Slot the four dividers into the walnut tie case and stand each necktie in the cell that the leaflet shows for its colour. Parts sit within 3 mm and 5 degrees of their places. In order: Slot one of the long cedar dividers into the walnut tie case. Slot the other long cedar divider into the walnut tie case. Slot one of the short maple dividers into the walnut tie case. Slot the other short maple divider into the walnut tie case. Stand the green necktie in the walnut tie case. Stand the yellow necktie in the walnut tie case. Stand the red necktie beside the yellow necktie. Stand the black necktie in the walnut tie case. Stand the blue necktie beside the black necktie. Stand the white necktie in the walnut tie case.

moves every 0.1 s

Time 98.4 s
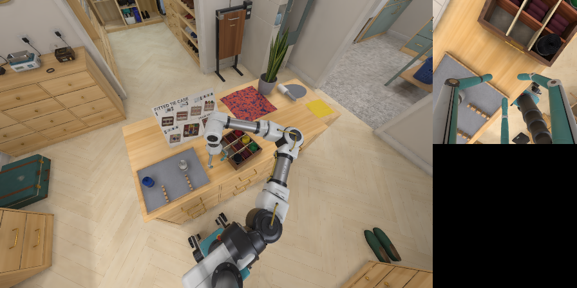C558 R494699347501600500560499420068t500460700i535520700m465520699e583641346

R426499477e429493525
R425500478e428492520
R425499478
R425499477
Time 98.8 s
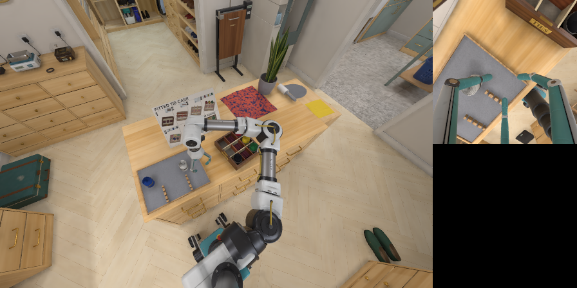C558 R471699340501600500560499420068t500460700i535520700m465520699e560638354

R426499476
R425500477
R425499478
R425499477
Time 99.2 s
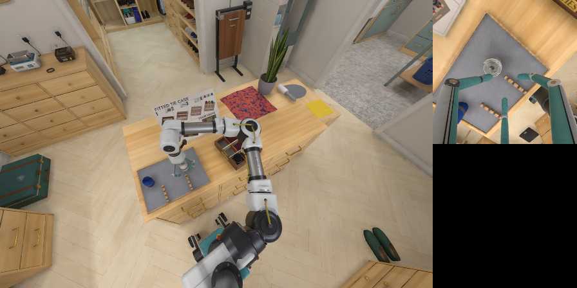C558 R449699334501600500560499420068t500460700i535520700m465520699e536637355

R426499477
R426499477
R426500477
R425501477
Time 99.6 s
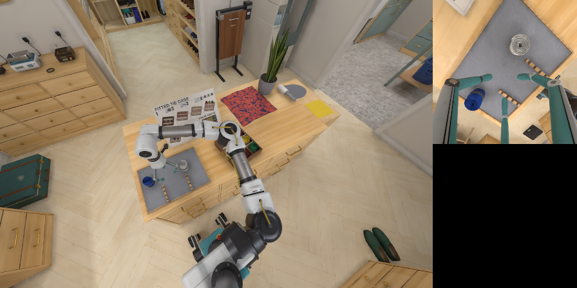C558 R426699328501600499560499420068t500460700i535520700m465520699e514636351

R426502478
R431503479
R438504481
R452505485
